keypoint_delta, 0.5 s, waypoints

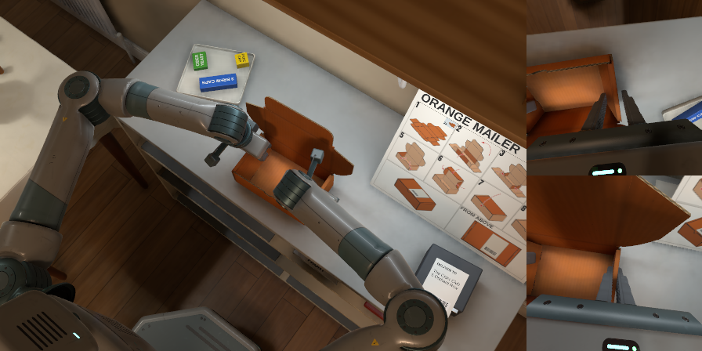R 33 1230 461, 23 92 30, 82 -1 -58, 9. L -131 1226 586, 13 97 20, -82 -1 58, 36. Base. Camera 1263, -8 92 39, 100 9 0

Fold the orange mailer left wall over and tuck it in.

R500503500504500495497500501 L497501501504500500497500505 B500500500
